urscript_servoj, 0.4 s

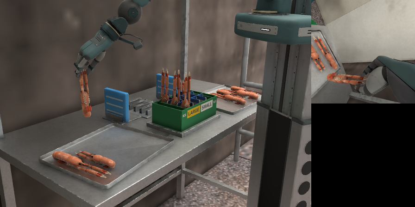R joints 3 51 96 -15 -47, 719 -51 276, 29 -46 -84, 84 54 0, 12, tips 15 28 124, 15 67 125, 7 44 67. Torso joints 916. Base. Camera 914 991 522, -37 -87 -32, -92 39 0
servoj([0.0560, 0.8819, 1.6826, -0.2576, -0.8186])
rq_move(224)
set_thumb([0.015, 0.028, 0.124])
set_index([0.015, 0.067, 0.125])
set_middle([0.007, 0.044, 0.067])
set_torso([0.916])
set_base([0.000, 0.000, 0.0000])

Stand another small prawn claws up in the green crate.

servoj([0.0587, 0.6618, 1.7287, -0.0626, -0.8338])
rq_move(255)
set_thumb([0.015, 0.035, 0.123])
set_index([0.016, 0.060, 0.124])
set_middle([0.007, 0.044, 0.066])
set_base([0.000, 0.000, -0.0005])
